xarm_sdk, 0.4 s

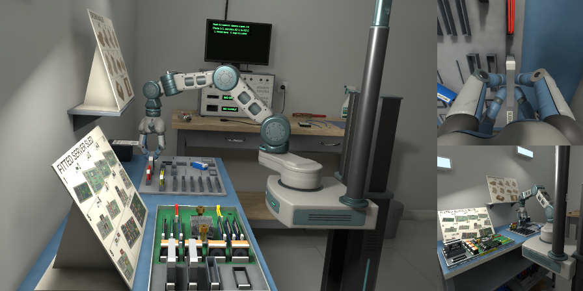R 589 -282 79, 0 0 -100, 70 -71 0, 19, tips 0 -18 156, 20 0 156, 0 20 157, -19 0 156. Base. Camera 513 1277 486, -12 -97 -22, -99 11 7
arm.set_servo_cartesian([588.7, -281.5, 78.6, 179.8, 0.1, 44.7])
arm.set_gripper_position(100)
arm.move_thumb(0.0, -18.4, 156.0)
arm.move_index(20.1, 0.0, 156.3)
arm.move_middle(0.0, 19.5, 157.1)
arm.move_ring(-18.8, 0.0, 156.4)
base.move(0.0, 0.0, 0.0)

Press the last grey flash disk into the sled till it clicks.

arm.set_servo_cartesian([587.6, -276.4, 127.9, 179.8, 0.1, 44.6])
arm.set_gripper_position(21)
arm.move_thumb(0.0, 5.9, 141.5)
arm.move_index(-15.8, 0.0, 131.4)
arm.move_middle(0.0, -19.7, 129.3)
arm.move_ring(18.0, 0.0, 130.5)
